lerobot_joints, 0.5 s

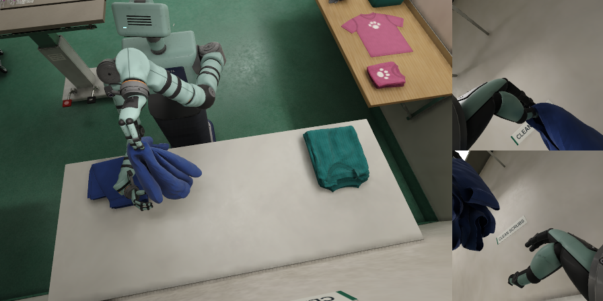R joints 42 0 27 63 121 -71 -15, 628 -119 238, 17 98 5, 80 -17 58, 60, tips 13 3 105, 18 75 106, 3 76 105. L joints 110 12 -16 68 38 -112 70, 590 -9 684, 71 0 -71, -71 0 -71, 0, tips 13 -29 105, 18 -41 105, 3 -41 107. Torso joints 277. Base. Camera 823 171 1147, -37 6 -93, 16 99 0
{"right_j1.pos": 41.7, "right_j2.pos": -0.5, "right_j3.pos": 27.0, "right_j4.pos": 63.3, "right_j5.pos": 120.5, "right_j6.pos": -71.0, "right_j7.pos": -15.2, "right_grip.pos": 74, "right_thumb_x.pos": 12.8, "right_thumb_y.pos": 3.1, "right_thumb_z.pos": 104.9, "right_index_x.pos": 17.7, "right_index_y.pos": 75.4, "right_index_z.pos": 105.5, "right_middle_x.pos": 3.3, "right_middle_y.pos": 75.8, "right_middle_z.pos": 105.2, "left_j1.pos": 110.4, "left_j2.pos": 12.1, "left_j3.pos": -15.5, "left_j4.pos": 68.3, "left_j5.pos": 38.4, "left_j6.pos": -111.8, "left_j7.pos": 70.1, "left_grip.pos": 0, "left_thumb_x.pos": 13.4, "left_thumb_y.pos": -29.1, "left_thumb_z.pos": 105.1, "left_index_x.pos": 17.9, "left_index_y.pos": -40.9, "left_index_z.pos": 105.1, "left_middle_x.pos": 3.0, "left_middle_y.pos": -40.7, "left_middle_z.pos": 106.7, "t1.pos": 277.0, "forward.pos": 0.0, "left.pos": 0.0, "turn_left.pos": 0.0}

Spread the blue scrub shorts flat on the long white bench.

{"right_j1.pos": 33.8, "right_j2.pos": -1.8, "right_j3.pos": 15.9, "right_j4.pos": 74.0, "right_j5.pos": 120.8, "right_j6.pos": -53.5, "right_j7.pos": -3.3, "right_grip.pos": 75, "right_thumb_x.pos": 12.8, "right_thumb_y.pos": 3.3, "right_thumb_z.pos": 104.8, "right_index_x.pos": 17.7, "right_index_y.pos": 75.5, "right_index_z.pos": 105.5, "right_middle_x.pos": 3.3, "right_middle_y.pos": 75.9, "right_middle_z.pos": 105.2, "left_j1.pos": 111.4, "left_j2.pos": 11.5, "left_j3.pos": -15.1, "left_j4.pos": 68.1, "left_j5.pos": 38.7, "left_j6.pos": -113.1, "left_j7.pos": 70.6, "left_grip.pos": 0, "left_thumb_x.pos": 18.5, "left_thumb_y.pos": -70.0, "left_thumb_z.pos": 79.7, "left_index_x.pos": 13.9, "left_index_y.pos": -14.1, "left_index_z.pos": 88.1, "left_middle_x.pos": 5.3, "left_middle_y.pos": -23.9, "left_middle_z.pos": 95.8, "t1.pos": 277.4, "forward.pos": 0.0, "left.pos": 0.1, "turn_left.pos": 0.0}
